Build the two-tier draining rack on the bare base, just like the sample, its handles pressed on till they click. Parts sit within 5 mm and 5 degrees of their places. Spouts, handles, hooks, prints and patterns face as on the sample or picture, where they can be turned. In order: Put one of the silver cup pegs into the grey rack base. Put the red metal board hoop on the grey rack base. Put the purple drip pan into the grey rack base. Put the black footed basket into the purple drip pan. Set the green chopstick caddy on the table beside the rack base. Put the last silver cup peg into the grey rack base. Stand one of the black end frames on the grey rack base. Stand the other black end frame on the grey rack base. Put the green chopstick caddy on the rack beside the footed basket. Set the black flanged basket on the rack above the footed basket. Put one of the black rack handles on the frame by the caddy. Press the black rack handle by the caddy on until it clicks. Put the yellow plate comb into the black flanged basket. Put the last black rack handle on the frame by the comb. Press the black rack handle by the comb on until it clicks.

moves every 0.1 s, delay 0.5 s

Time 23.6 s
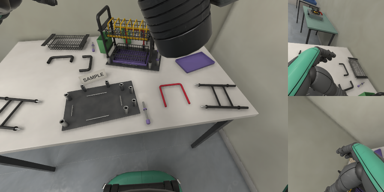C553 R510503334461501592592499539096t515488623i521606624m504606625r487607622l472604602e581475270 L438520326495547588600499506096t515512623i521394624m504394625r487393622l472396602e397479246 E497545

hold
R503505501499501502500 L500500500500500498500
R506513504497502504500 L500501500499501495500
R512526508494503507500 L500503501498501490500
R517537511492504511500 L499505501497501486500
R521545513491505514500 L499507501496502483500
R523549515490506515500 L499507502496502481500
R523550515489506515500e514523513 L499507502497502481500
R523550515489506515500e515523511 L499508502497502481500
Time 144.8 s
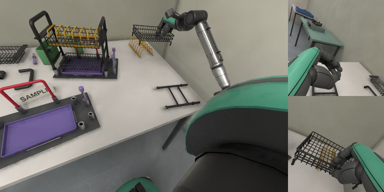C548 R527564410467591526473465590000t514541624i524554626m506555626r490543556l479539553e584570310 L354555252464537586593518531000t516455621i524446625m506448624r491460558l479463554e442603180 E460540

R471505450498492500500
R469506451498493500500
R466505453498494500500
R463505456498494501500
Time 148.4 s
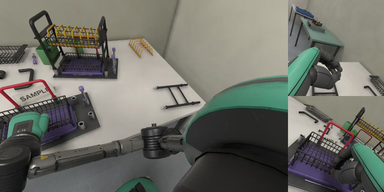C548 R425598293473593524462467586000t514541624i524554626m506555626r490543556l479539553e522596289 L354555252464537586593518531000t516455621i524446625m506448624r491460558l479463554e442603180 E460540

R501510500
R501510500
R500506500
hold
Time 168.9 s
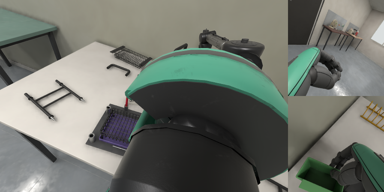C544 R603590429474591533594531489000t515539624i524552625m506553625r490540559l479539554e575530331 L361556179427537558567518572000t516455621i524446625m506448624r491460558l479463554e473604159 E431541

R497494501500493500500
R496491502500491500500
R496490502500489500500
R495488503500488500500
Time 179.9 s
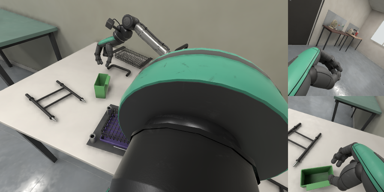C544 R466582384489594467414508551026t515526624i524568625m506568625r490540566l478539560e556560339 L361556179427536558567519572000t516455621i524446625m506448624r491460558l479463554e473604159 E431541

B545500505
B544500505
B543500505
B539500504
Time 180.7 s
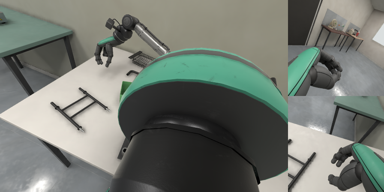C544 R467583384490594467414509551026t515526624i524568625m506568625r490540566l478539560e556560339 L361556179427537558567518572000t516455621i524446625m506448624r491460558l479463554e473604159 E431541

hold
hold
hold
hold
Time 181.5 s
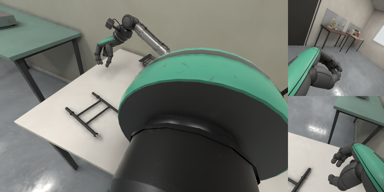C544 R466583384490594467414508551026t515526624i524568625m506568625r490540566l478539560e556560340 L361556179427537558567518572000t516455621i524446625m506448624r491460558l479463554e473604159 E431541

R501500500500503499500
R501500500499507499500
R501500500498512498500
R502500500497516497500
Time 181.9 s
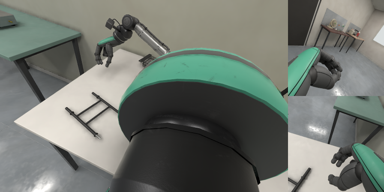C544 R467583384490594467414508551026t515526624i524568625m506568625r490540566l478539560e556560339 L361556179427537558567518572000t516455621i524446625m506448624r491460558l479463554e473604159 E431541

R502500500497518496500
R503500501497519496500
R503500501497520496500
R504501501496520496500
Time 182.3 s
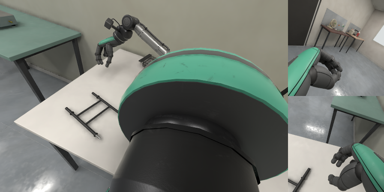C544 R467583384488594467420511558026t515526624i524568625m506568625r490540566l478539560e557560339 L361556179427537558567518572000t516455621i524446625m506448624r491460558l479463554e473604159 E431541

R504501501497519496500
R505501502497519496500
R505501502497519495500
R506502502497519495500e501492503
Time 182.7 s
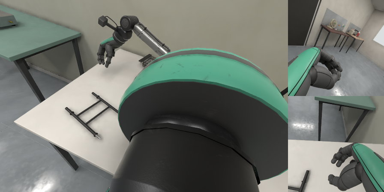C544 R468583384485593466438518577026t515526624i524568625m506568625r490540566l478539560e558560338 L361556179427537558567518572000t516455621i524446625m506448624r491460558l479463554e473604159 E431541

R507503503497520495500
R509504503497520495500
R510504504497519495500
R511504504498519495500
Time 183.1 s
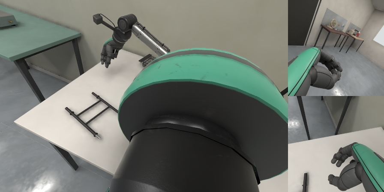C544 R469583385481592466459524588026t515526624i524568625m506568625r490540566l478539560e558560338 L361556179427537558567518572000t516455621i524446625m506448624r491460558l479463554e473604159 E431541

R512505505498519495500
R514506506498519495500
R517508507498519495500
R519508508499519495500
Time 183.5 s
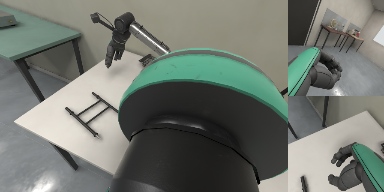C544 R473585386478592467490531594026t515526624i524568625m506568625r490540566l478539560e558557339 L361556179427537558567518572000t516455621i524446625m506448624r491460558l479463554e473604159 E431541

R521509509499520495500
R523509510499520495500e503498499
R527511511499519495500
R530511512499519495500
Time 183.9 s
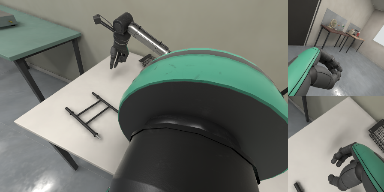C544 R478587388476592470514534593026t515526624i524568625m506568625r490540566l478539560e558557339 L361556179427537558567518572000t516455621i524446625m506448624r491460558l479463554e473604159 E431541

R534512513499519495500
R537512514500520494500
R541512515501520494500
R544512515501519495500
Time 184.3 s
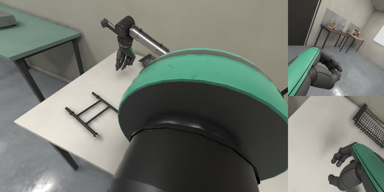C544 R488592392475594476544533583026t515526624i524568625m506568625r490540566l478539560e559557338 L361556179427537558567518572000t516455621i524446625m506448624r491460558l479463554e473604159 E431541

R547510516501519495500e509503492
R550509516500519495500e509501493
R552507516501519494500e508500494
R555506516501520494500e507502494
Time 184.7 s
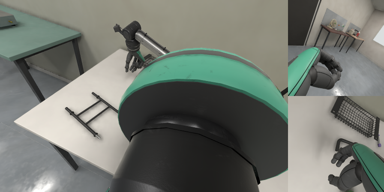C544 R501596397476595481565531569026t515526624i524568625m506568625r490540566l478539560e561559337 L361556179427537558567518572000t516455621i524446625m506448624r491460558l479463554e473604159 E431541

R555502516501520494500e506499496
R556501515501519494500e505497498
R556498514501519494500e504495499
R557496513501519494500e503493501
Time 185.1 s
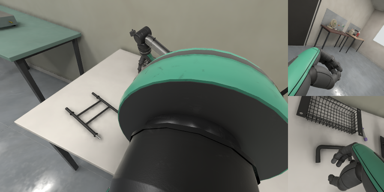C544 R521601403478597487583525549026t515526624i524568625m506568625r490540566l478539560e564561333 L361556179427537558567518572000t516455621i524446625m506448624r491460558l479463554e473604159 E431541

R557493512501519493500
R556492512501519493500
R555490511501520493500
R554490511501519493500
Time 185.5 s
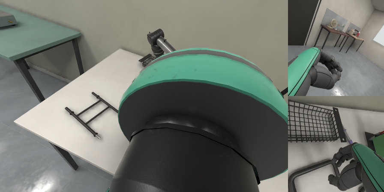C544 R547602410484599494596517522026t515526624i524568625m506568625r490540566l478539560e567560331 L361556179427537558567518572000t516455621i524446625m506448624r491460558l479463554e473604159 E431541

R551495510501518494500
R544502509501515495500
R527510506501509496500
R510515503
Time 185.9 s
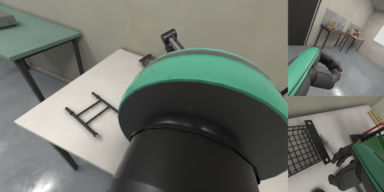C544 R570599414491600498599508495026t515526624i524568625m506568625r490540566l478539560e567557333 L361556179427537558567518572000t516455621i524446625m506448624r491460558l479463554e473604159 E431541

R501512501
R499505500500500500500
hold
hold
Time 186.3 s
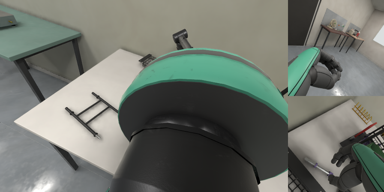C544 R588600416497600499597502474026t515526624i524568625m506568625r490540566l478539560e563552338 L361556179427537558567518572000t516455621i524446625m506448624r491460558l479463554e473604159 E431541

hold
R501506497
R502513493e507506493
R502517493e506506494
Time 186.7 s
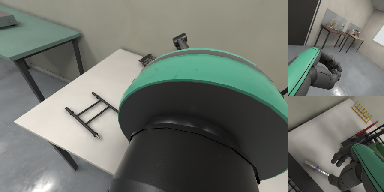C544 R588603416498600499597501474026t515526624i524568625m506568625r490540566l478539560e562553338 L361556179427537558567518572000t516455621i524446625m506448624r491460558l479463554e473604159 E431541

R501517496
R500516499
R500516499
R500515500
R500515500
